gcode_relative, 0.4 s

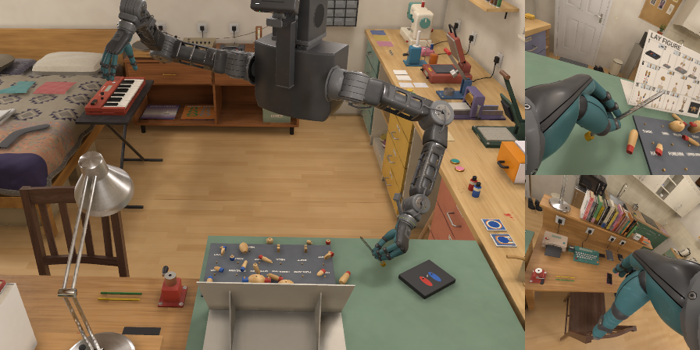R 478 -435 609, 0 0 -100, 100 0 0, 96, tips 15 -12 123, 21 106 124, 4 106 125, -13 107 122. L 351 496 113, 51 -63 -59, -77 -64 1, 2, tips 15 -37 124, 24 -54 126, 7 -55 126, -10 -43 56. Base. Camera 1622 820 1186, -73 -44 -52, -52 86 0

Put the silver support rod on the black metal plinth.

T2 G91 G1 X-20.0 Y86.0 Z0.6 A-12.3 B-10.3 C4.1 S0.0
